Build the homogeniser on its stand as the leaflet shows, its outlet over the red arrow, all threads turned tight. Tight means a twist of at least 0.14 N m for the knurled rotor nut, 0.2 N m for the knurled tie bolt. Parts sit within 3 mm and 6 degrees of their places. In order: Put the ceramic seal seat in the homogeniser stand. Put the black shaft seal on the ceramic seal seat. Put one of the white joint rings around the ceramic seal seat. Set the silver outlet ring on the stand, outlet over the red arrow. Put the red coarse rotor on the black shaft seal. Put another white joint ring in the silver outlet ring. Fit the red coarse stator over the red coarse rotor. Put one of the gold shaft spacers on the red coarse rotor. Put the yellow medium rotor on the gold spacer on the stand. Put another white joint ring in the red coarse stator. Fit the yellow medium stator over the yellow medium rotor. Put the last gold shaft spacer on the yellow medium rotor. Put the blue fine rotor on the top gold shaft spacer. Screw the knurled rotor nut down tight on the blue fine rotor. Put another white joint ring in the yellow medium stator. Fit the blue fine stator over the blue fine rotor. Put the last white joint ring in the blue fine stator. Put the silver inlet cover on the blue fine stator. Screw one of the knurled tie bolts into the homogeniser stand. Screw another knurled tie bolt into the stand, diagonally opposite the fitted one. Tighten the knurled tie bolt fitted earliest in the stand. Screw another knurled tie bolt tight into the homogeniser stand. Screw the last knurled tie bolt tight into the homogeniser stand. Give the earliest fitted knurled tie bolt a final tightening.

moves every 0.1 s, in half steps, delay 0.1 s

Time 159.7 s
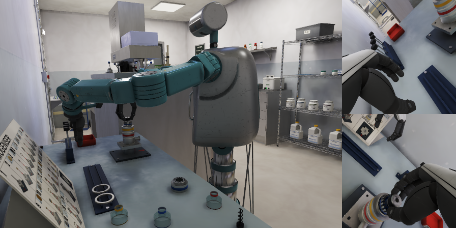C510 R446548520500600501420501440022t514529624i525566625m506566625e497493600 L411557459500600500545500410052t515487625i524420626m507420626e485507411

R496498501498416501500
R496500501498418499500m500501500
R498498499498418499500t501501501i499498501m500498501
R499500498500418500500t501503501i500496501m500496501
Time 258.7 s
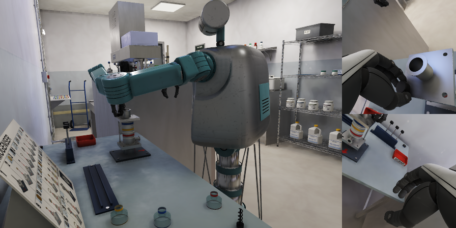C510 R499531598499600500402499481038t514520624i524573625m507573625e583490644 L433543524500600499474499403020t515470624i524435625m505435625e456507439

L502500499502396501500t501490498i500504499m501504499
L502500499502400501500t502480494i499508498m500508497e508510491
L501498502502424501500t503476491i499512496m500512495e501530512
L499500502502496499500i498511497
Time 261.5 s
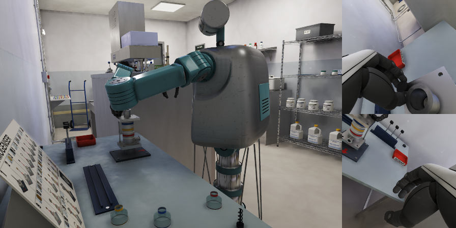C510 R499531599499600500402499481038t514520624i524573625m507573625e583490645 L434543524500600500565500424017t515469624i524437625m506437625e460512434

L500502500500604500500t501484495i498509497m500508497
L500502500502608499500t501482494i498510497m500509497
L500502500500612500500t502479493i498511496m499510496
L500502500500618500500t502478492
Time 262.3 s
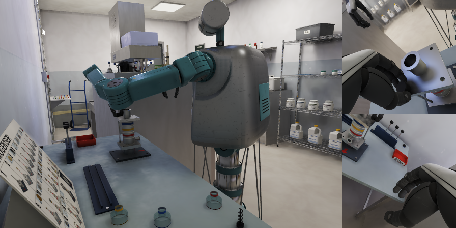C510 R499531599500600500402500482038t514520624i524573625m507573625e583490645 L433543524500600501426501433018t515470624i524436625m506437625e452513455

L499502498499404502500m500498500
L501500496500380500500
L502500499500378500500
L501500502501384502500t500499500
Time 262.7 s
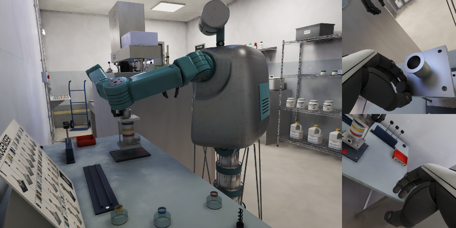C510 R499531598499600500402499481038t514520624i524573625m507573625e583490644 L433543523500600499462499408022t516472624i524434625m506434625e456512444

L502498499502388501500t500498500m500499500
L502498499502392501500t500497500e515512479
L501498502502402501500t500497500e506534507
L499500502502470499500t500497500
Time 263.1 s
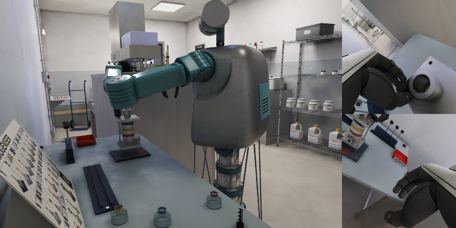C510 R499531599499600500402499481038t514520624i524573625m507573625e583490645 L434543523500600499541499409022t516470624i524434625m507433625e460511434

L498500501500554500500t500494498i499504499m500503499
L498500499500602500500t501484495i499508498m499508497
L496498501502612499500t502476491i498512496m499512495
L497498503502616499500t501478492
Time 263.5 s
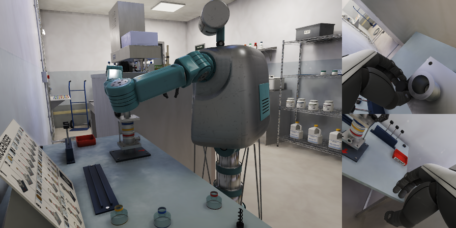C510 R499531599499600500402499481038t514520624i524573625m507573625e583490645 L434544523500600499524499403018t516468623i524435625m506434625e460513435

L497498503502622499500t501478492
L499496502502626499500t500489497i499506499m500505499
L499496504502626499500t499500500i501500500m500499500
Lt500501500i500499500m500499500e478478562
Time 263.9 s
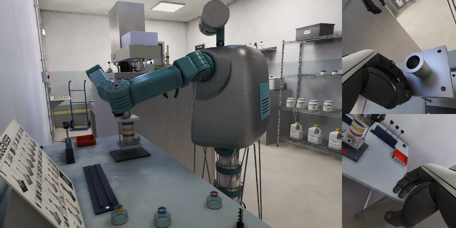C510 R499531599500600500402500481038t514520624i524573625m507573625e583490645 L433544523500600500435500424017t517468624i523436625m506435625e453515456

L501498504500478500500
L502498499498406501500
L501498498500380500500m500501500
L502498499502380501500
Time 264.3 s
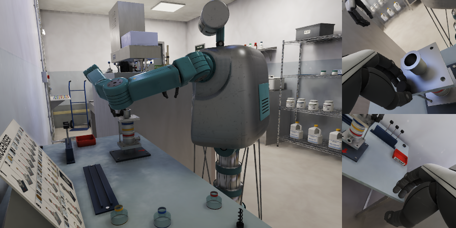C510 R499531599500600500402500481038t514520624i524573625m507573625e583490645 L433543524500600499443499418021t517471624i523435625m506434624e454513449

L502500501502386501500t500498499
L502500501502390499500t499499500m501499501
L502500501502392499500t500489497i500505499m500503499e515522487
L501498502502402501500t501480494i499509498m500508497e508544514
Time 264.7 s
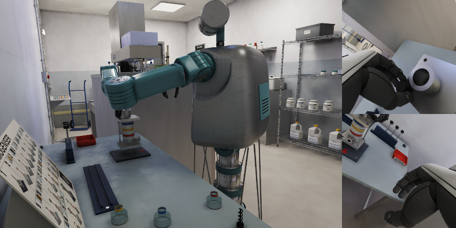C510 R499531599499600500402499481038t514520624i524573625m507573625e583490645 L434543524500600499523499403021t516470624i523434625m506434625e460511434

L498498501502470499500t503476491i499511497m500512495
L498498501502552499500
L496500501500600500500t503477492i498510497m500511496
L496498501500612500500
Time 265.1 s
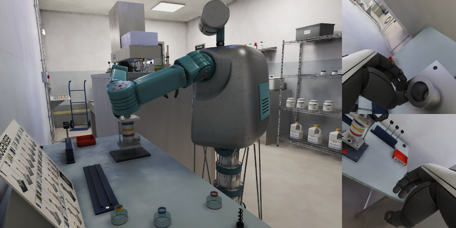C510 R499531599500600500402500481038t514520624i524573625m507573625e583490644 L434543523500600499534500406016t516467623i524437625m507436624e461515435

L499498502500616500500
L499500502501622498500
L499500502499626498500t500488496i499506498m500506498
L501500504500626500500t499500500i500501500m501500500e465484610
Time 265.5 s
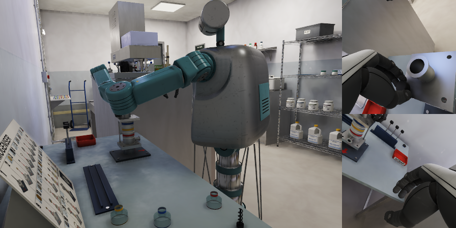C510 R499531599500600500402500481038t514520624i524573625m507573625e583490644 L433543523500600500453500412016t517467624i523436625m507436625e455516450

L501498504t500501500i500499500m500499500e477472559
L502498501499478498500t500501500i500498500m500498500e501484473
L501500498498406499500t499500499i500498500
L501500498500380500500
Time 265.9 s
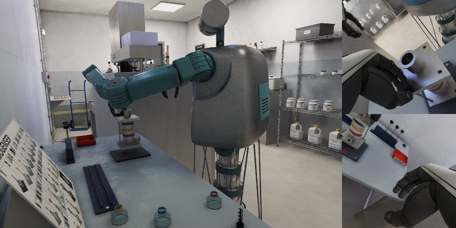C510 R499531599500600500402500481038t514520624i524573625m507573625e583490645 L433543524499600500427500431021t518471624i524435625m507435625e453513455

L502498499502378499500
L502498501502384499500m500501500
L502500501502390499500t498502500i500503500m500503500e522494454
L502500501502394499500t498503501i500504500m500504500e515524487
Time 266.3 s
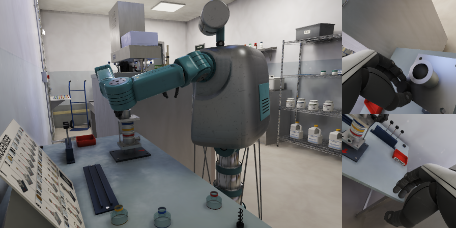C510 R499531599499600500402499481038t514520624i524573625m507573625e583490645 L433543524500600499513499401022t517471624i524434625m507434625e460512435

L502500501502402499500i500504500m500501500e508542512
L500500500502470499500i500499500
L498500499500552500500t500491498i499503499m499504498
L497500497498600501500t502481495i499507498m499509497
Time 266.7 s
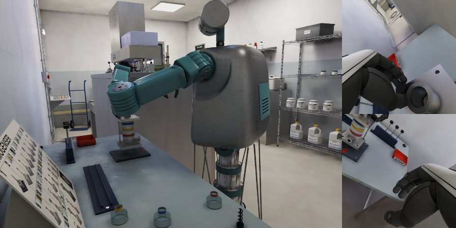C510 R499531599500600500402500482038t514520624i524573625m507573625e583490645 L434543524500600500550500414023t515474624i524436625m507435625e461516435

L498500499500612500500t502475491i498512496m499512495
L498500501502616499500t501479492
L500500500502620499500t501478492i498513496m500512495
L500500500500624500500t500489497i499507498m500506498
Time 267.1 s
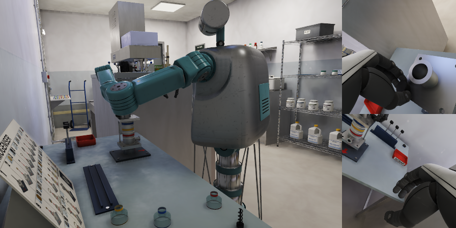C510 R499531599499600500402500481038t514520624i524573625m507573625e583490645 L433543524500600500484500401016t516468623i523437625m506437624e458516441

L501500502498626501500t500501500i501500500m500500501e462478608
L501498502498572501500t500501500i500499500m500499500e477470559
L500498500498476501500t500501500i500498500m500498500
L501500498500432500500
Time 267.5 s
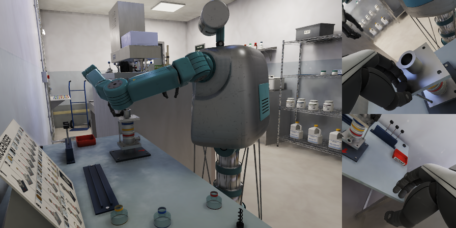C510 R499531599500600500402500481038t514520624i524573625m507573625e583490644 L433543524500600500422500438020t517472624i524436625m506436625e453513455

L501500498502454499500
hold
hold
hold
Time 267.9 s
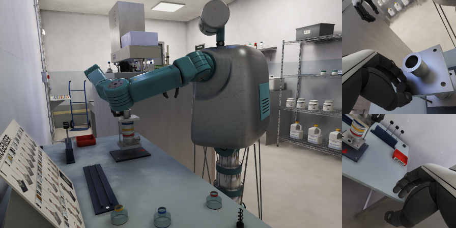C510 R499531599499600500402499481038t514520624i524573625m507573625e583490644 L434543524500600500442500418022t516472624i524435625m506435625e454514450

L500500500498450501500t500498499
L500500500498400501500e526486418
L501500498501384502500
L504500499502388501500t499502500i500499500
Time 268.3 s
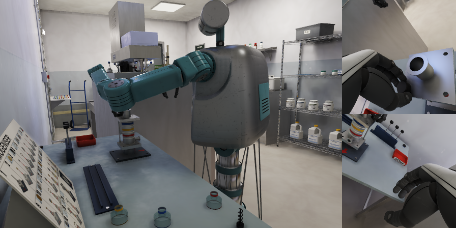C510 R499531599500600500402500481038t514520624i524573625m507573625e583490645 L433543524500600499473499404021t516471623i524435625m506435625e457513442

L502500501502392499500t499501501i500501500e518500468
L501500502502392499500t500492498i499505498m500505498e511532501
L500498500502432501500t501481494i499510497m500510496
L500500500502514501500t502477492i498511496m500512495
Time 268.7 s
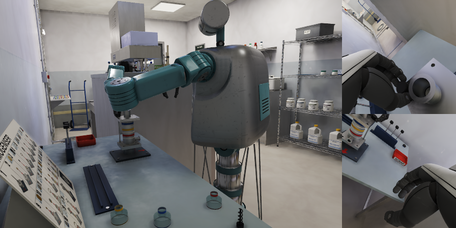C510 R499531599499600500402499481038t514520624i524573625m507573625e583490645 L434543524500600500555499417019t515470623i524436624m506436625e461515435

L500500500500582500500i499510497
L498498501499608498500i498510497
L498498501500614500500m499511496
L498498501500618500500i498511497
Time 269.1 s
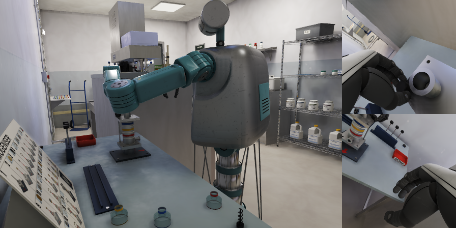C510 R499531599499600500402500481038t514520624i524573625m507573625e583490644 L434543524500600499514499401017t516468623i524437624m507436624e460514436

L500498500500622500500t501484495i499508498m500508497
L501500502500624500500t500495499i500503499m500502499
L501498502500610500500t500501500i500499500m501499500e469476594
L501498502498528501500m500498500e488476518
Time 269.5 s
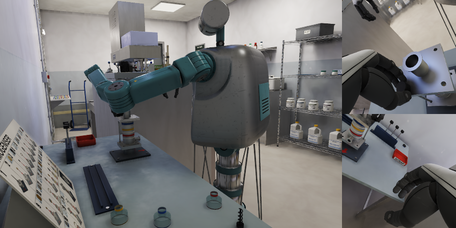C510 R499531599500600500402500481038t514520624i524573625m507573625e583490645 L433543524500600500434500425017t517469623i524436625m506437625e454515453

L500500500498436501500i500499500
L503502495498386501500m500499500
L503500495500376500500
L500500500501380502500
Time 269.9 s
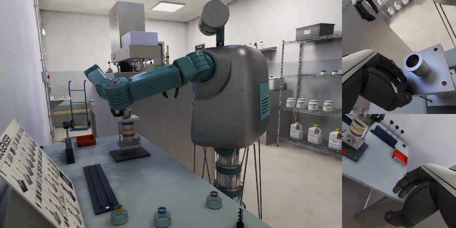C510 R499531599499600500402499481038t514520624i524573625m507573625e583490645 L433543524500600499452499412021t516471624i524435625m506435625e455513447

L501500502501388502500t499501501i500498501m500499501
L502500501502392501500i500499500m500500501e518504470
L502500501502392501500t500490498i499504499m500504499e511536501
L500498500502430499500t501479493i499511497m499511496
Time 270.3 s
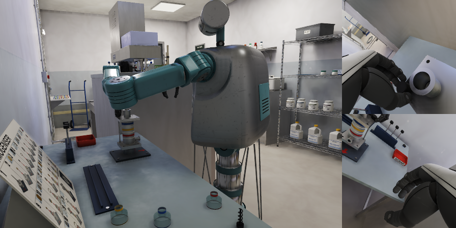C510 R499531599499600500402499481038t514520624i524573625m507573625e583490645 L434543524500600499540499409023t516471624i524434625m507434626e460514435

L498500501502514499500t502476491i499512497m499513495
L498500499500582500500
L498498499500608500500t502477491i498510497
L496498501500614500500t502478492m500512495
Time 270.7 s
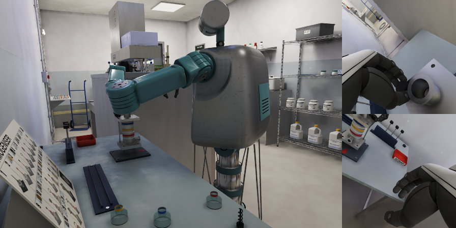C510 R499531599499600500402499481038t514520624i524573625m507573625e583490645 L434544523500600499525499403016t516468623i524437625m506436625e460515436

L496498501500620500500
L499498502502624499500t500483495i499508498m500509497
L499498502502628499500t499494498i500503499m500503499
L501498502500612500500t499500500i500499500m500499500e469476596
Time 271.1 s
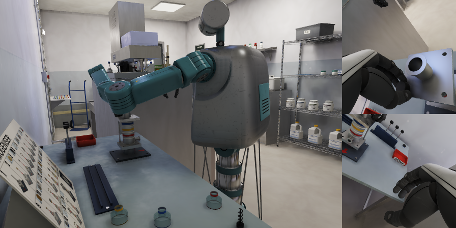C510 R499531599500600500402500482038t514520624i524573625m507573625e583490645 L433543523500600500453499411016t517468624i524437625m506436625e455516447

L501498502500528500500t499501500m500499500e488474518
L501498502500436500500t499501500i500498500m500498500
L501500498500388500500i500499500
L502500499500378500500t500499499m500499500
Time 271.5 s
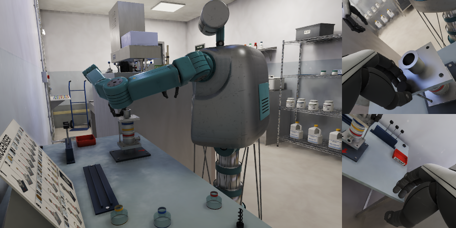C510 R499531599499600500402499481038t514520624i524573625m507573625e583490644 L433543524499600499443499418021t516471624i524435625m506434625e455513447

L502500501502382499500
L502498501502388499500t499501500m500501500
L502498501502392499500t499502501i500504500m500505500e518506468
L502500501502394501500e511538503
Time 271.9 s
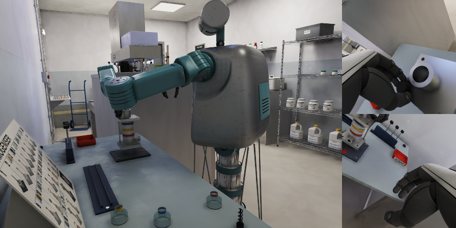C510 R499531599500600500402499481038t514520624i524573625m507573625e583490645 L434543524500600499513499401022t516471624i524434625m506434625e459511435

L500500500502432501500m501500500
L498500499500514500500t500495499i499501500m500503499
L497502497499582498500t501485496i499504499m500507497
L498500499499608498500t502477492i498509497m499512495
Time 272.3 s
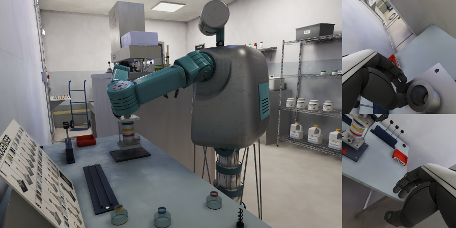C510 R499531599500600500402499482038t514520624i524573625m507573625e583490645 L434543524500600499550500414021t515472624i524437625m507435626e461515435

L498500501500614500500t502477491i498512495m499512494
L498500501502620499500t501477492i498514495m499513494
L498498501502624499500t500483495i499510497m500510497
L501498502500626500500t500494498i500503499m500503499
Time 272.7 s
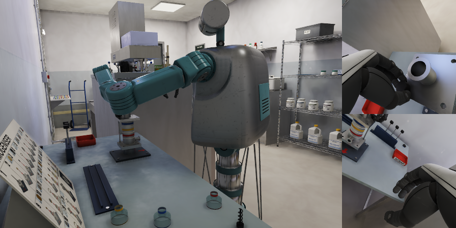C510 R499531599500600500402500481038t514520624i524573625m507573625e583490645 L433544523500600500463500407016t517468624i524437625m505437625e456516447

L501498502500610500500t500501500i500499500m500499500e469474594
L501498502499528498500t500502500i499498500m500498500e488474516
L500498500500436500500i499498500
L501500498500388500500
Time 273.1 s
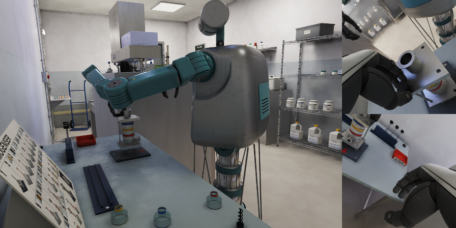C510 R499531599500600500402500481038t514520624i524573625m507573625e583490644 L433543524500600500422500437020t517471624i524435625m506436625e452513457

L502498499500378500500
L502498501502382499500
L502498501502388499500t498500501m501500500
L502500499502392499500t498501501i500504501e520508469
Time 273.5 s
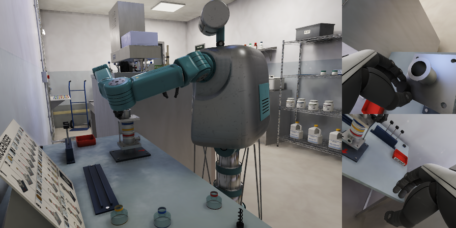C510 R499531599499600500402499481038t514520624i524573625m507573625e583490645 L433543524500600499493499400022t517471624i523434625m506434625e458512438

L501500502502392501500t499501500e512540505
L499500502502430501500t500496499i500501500m500502499
L498500501502514499500t501486496i499504497m499507497
L498500499499582498500t502477492i499508496m499511495
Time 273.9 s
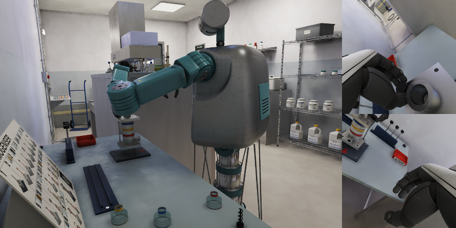C510 R499531599500600500402500482038t514520624i524573625m507573625e583490645 L434543524500600500556500417020t515471624i523436626m507435625e461516435

L498498499500608500500t502476492i499509497m499511496
L496498501502606499500t501477492i499510497m500512496
L499496502502570499500
L499496502502530499500
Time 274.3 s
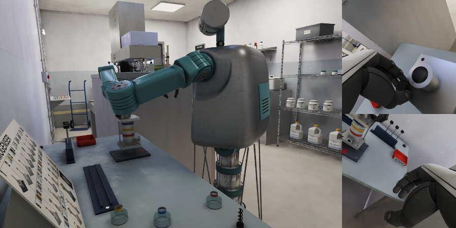C510 R499531599499600500402500481038t514520624i524573625m507573625e583490645 L434544523500600499490499400016t517468624i524437625m506436625e458516440

Lt499477491
hold
hold
L499498502500550500500
